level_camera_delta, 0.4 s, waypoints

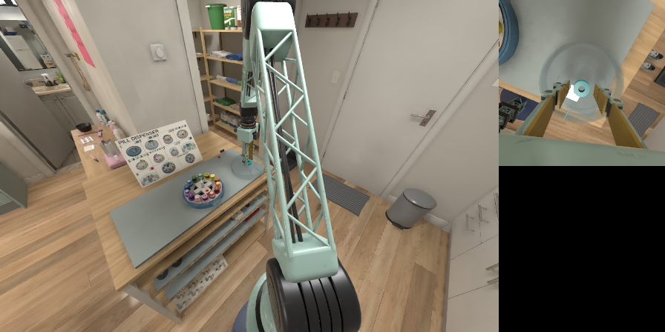R -8 658 866, 0 100 0, 46 0 89, 66. Base. Camera 746, 0 64 77, 100 0 0

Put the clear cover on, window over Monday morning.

R500501500500500500472 B500500500
